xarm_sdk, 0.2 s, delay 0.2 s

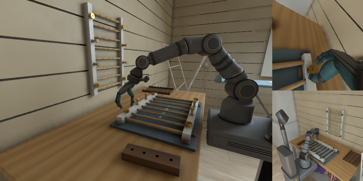R 537 273 82, -10 -8 -99, 76 64 -13, 38, tips 13 14 104, 20 65 105, 5 64 106. Base. Camera 209 790 309, 46 -86 -24, -88 -47 0
arm.set_servo_cartesian([537.5, 273.4, 82.1, -172.5, -0.1, 130.3])
arm.set_gripper_position(399)
arm.move_thumb(12.7, 14.2, 104.2)
arm.move_index(19.8, 64.9, 105.3)
arm.move_middle(5.5, 64.4, 105.6)
base.move(0.0, 0.0, 0.0)

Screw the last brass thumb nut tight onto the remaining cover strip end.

arm.set_servo_cartesian([538.0, 273.0, 62.6, -175.9, -0.2, 128.3])
arm.move_thumb(12.9, 13.9, 104.2)
arm.move_index(19.7, 65.0, 105.3)
arm.move_middle(5.4, 64.5, 105.5)
